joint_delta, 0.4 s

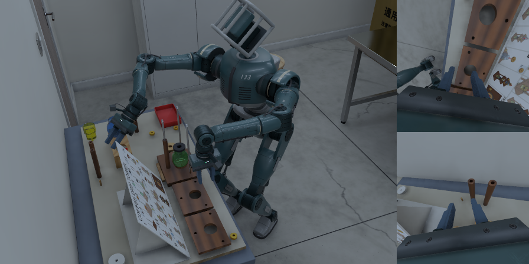R joints 102 33 -102 80 -125 60 67, 699 -202 185, 76 -9 -64, -12 -99 0, 38. L joints 105 29 -102 62 -77 93 92, 586 226 160, 0 0 -100, 87 -49 0, 39. Torso joints 306. Base. Camera 1400 987 1252, -57 -55 -61, -67 74 -5

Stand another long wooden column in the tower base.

R452424488362468539580500 B500500500
